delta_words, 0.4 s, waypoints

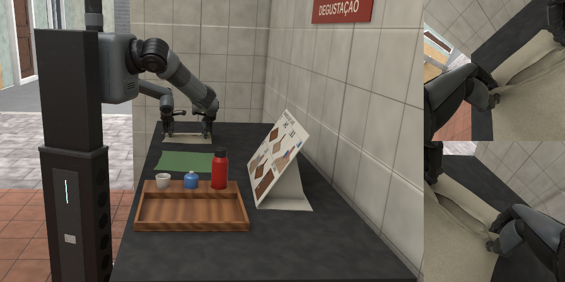R -15 561 1988, -1 100 3, -9 -3 100, 19, tips 17 23 123, 24 56 122, 6 62 123, -14 60 121. L -206 562 1973, 0 100 4, 9 4 -99, 4, tips 18 -38 120, 24 -57 122, 6 -60 123, -14 -59 121. Base. Camera 577, 1 29 96, 100 -4 0

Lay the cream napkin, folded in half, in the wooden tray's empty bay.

R down 4 near 1 tipaway 0 close 19t501515498i500492499m500493499r500492500 L right 1 down 1 near 1 tipaway 0 close 4t500495499i500505499m500506499r500506500 B500500500
